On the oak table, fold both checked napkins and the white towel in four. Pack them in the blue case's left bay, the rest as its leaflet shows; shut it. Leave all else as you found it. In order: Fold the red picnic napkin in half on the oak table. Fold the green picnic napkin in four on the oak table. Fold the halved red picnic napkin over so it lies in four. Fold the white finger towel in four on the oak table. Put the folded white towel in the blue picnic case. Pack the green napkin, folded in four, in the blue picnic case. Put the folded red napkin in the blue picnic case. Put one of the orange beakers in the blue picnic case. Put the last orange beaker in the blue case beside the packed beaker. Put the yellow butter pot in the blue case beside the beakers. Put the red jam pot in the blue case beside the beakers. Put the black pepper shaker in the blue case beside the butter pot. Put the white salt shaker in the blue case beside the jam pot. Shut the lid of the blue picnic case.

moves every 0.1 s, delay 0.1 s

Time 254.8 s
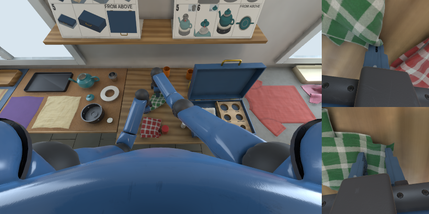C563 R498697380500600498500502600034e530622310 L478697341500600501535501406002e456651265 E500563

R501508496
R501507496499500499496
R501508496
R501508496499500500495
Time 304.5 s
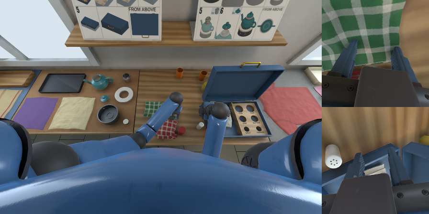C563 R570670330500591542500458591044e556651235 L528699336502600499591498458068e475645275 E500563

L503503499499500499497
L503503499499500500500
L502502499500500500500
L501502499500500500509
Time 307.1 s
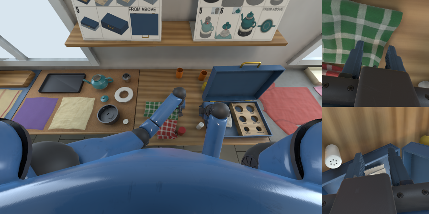C563 R570670330500591542500458591044e556651234 L533695341505600500599495491041e479641280 E500563

L500502500
L500504499
L501506499
L501507499
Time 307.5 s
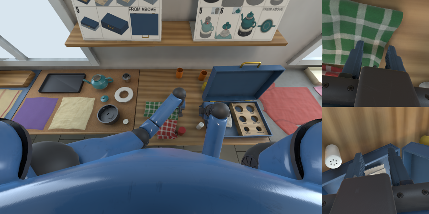C563 R570670330500591542500458591044e556651234 L534697341505600500599495491041e479641280 E500563

L501506499499500499500
L501504499
L500502500500500500500
hold
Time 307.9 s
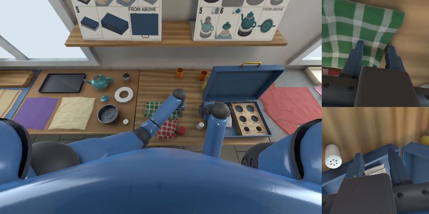C563 R570670330500591542500458591044e556651234 L534699341505600499599495491041e479641280 E500563

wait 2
L500501499
hold
L500501500
L500501500
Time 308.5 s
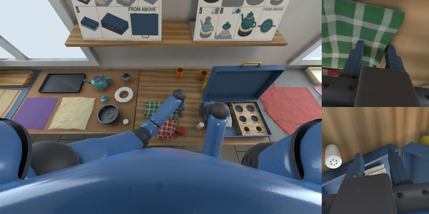C563 R570670330500591542500458591044e556651235 L534699341505600500599495491041e479641280 E500563

hold
L500502500
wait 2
L499502500
L497502500
L496502500
L496502500
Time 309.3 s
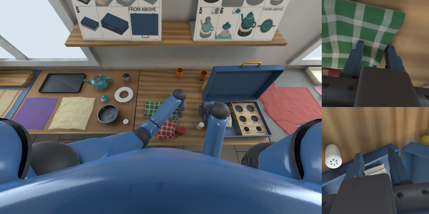C563 R569670330500591542500458591044e556651235 L533699341505600500599495491041e478642280 E500563

L496502500
L495502500
L495502500
L496503500
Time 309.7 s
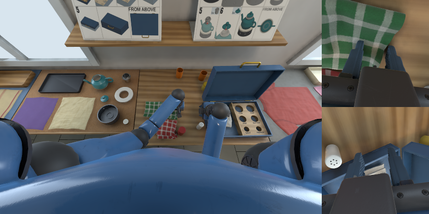C563 R569670330500591542500458591044e556651235 L532699341505600500599495491041e477642280 E500563

L497503500
hold
hold
hold
L498503499500500500496
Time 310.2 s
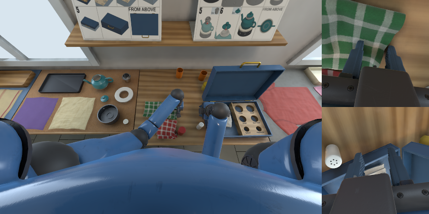C563 R569670330500591542500458591044e556651235 L531699341505600500599495491041e477642280 E500563

L497504500
L497504500499500500493
L497504500
L498504499500500500500
L499504499500500501500
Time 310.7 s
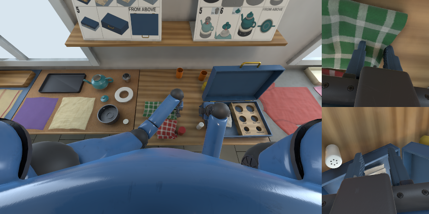C563 R570670330500591542500458591044e556651235 L530699341505600500600495491034e477642280 E500563

L499505499500500502500
L499505499500500502500
L499505499500500502500
hold
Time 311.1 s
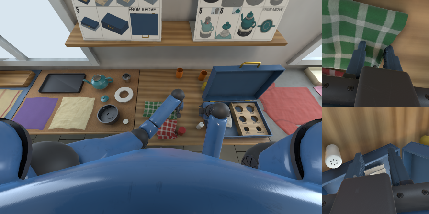C563 R570670330500591542500458591044e556651235 L530700341501600500600499491034e478642280 E500563

L499505499499500501500
hold
hold
hold
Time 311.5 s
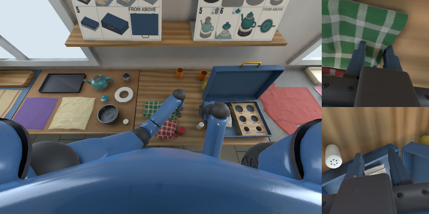C563 R570670330500591542500458591044e556651235 L530700341500600500600500491034e479641281 E500563

hold
L499505499
hold
hold
L499505499500500500500
L498505499500500501500
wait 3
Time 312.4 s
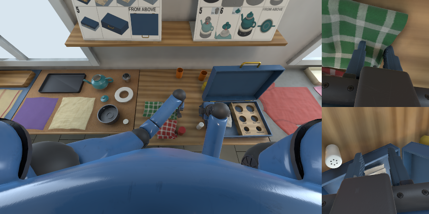C563 R570670330500591542500458591044e556651235 L530700341499600501600501491034e479641280 E500563

L498506499
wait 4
L498505499
hold
L498505499500500501496
L497506499
L497506500499500501492
L496505500
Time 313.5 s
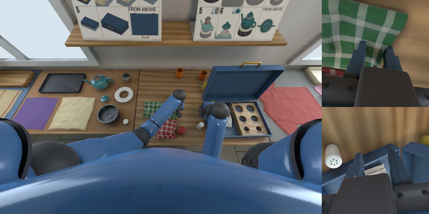C563 R570670330500591542500458591044e556651235 L530700342499600500600501491034e479641281 E500563

L495505500
L496506499500500501497
L496505499500500501494
L496505499
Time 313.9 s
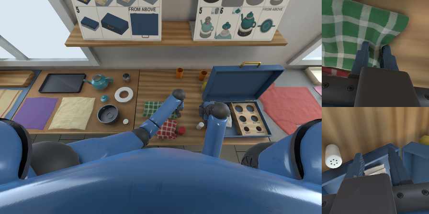C563 R570670330500591542500458591044e556651235 L529700342499600500600501491021e478642280 E500563

L496506499500500501497
L495506499
L495506500499500501497
hold
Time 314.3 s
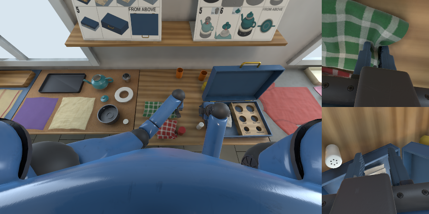C563 R569670330500591542500458591044e556651235 L529700342499600501600501491016e478642280 E500563

L496506499500500501496
L495506499
L495506499499500501494
L494506499499500502494
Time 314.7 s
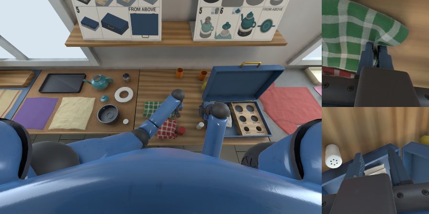C563 R569670330500591542500458591044e556651235 L528700342499600501600502491007e478642280 E500563

hold
L496506499
hold
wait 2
L497503499
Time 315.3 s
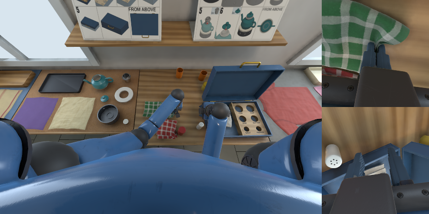C563 R569670330500591542500458591044e556651235 L527700342498600501600502491006e478642280 E500563

L497498499
L497492500500500500500
L498486500500500499500
L497485500
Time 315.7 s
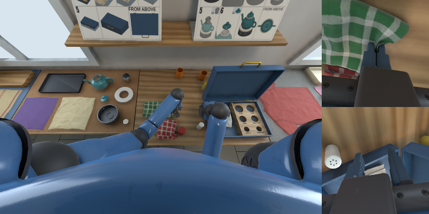C563 R570670330500591542500458591044e556651234 L526696341498600500600502491006e477642279 E500563

L496485500500500498500
L495485500500500496500
L494486501501500495500
L492486501502500495500
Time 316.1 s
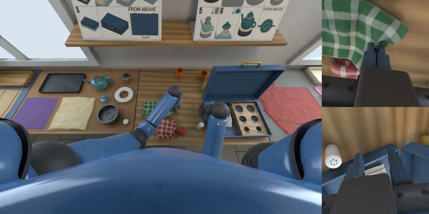C563 R569670330500591542500458591044e556651235 L524690342503600501600497491006e474644278 E500563

L490487500502501495500
L489488500502500495500
L488489501502500495500
L488491501502500495500
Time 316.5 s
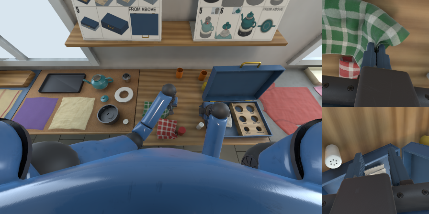C563 R570670330500591542500458591044e556651235 L519684342512599505599488491006e470646275 E500563

L488493501501500495500
L487494502500500495500
L486494501500500495500
L484494501501500495500
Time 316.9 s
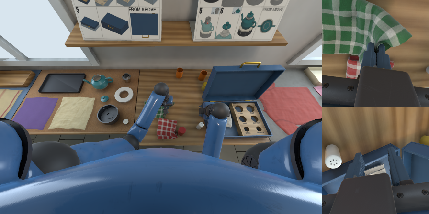C563 R570670330500591542500458591044e556651234 L514681342519598505598482491006e465647273 E500563

L484495501501500495500
L484496502500500495500
L484497502500500496500
L485499501500500496500
